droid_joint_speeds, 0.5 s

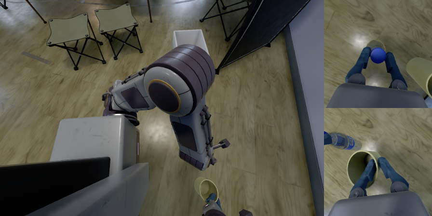R joints 130 40 58 136 51 6 149, 347 -124 545, 38 25 -89, 56 -83 0, 2. L joints 146 -11 42 123 29 -4 -149, 352 46 519, 39 0 -92, 0 -100 0, 30. Torso joints 43. Base. Camera 164 56 1060, 3 36 -93, 100 -7 0

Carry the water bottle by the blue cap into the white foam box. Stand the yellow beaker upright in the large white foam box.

[0.00, 0.00, 0.00, 0.00, 0.00, 0.00, 0.00, 0.99, 0.00, 0.00, 0.00, 0.00, 0.00, 0.00, 0.00, 1.00, 0.000, 0.187, 0.275, 0.272]
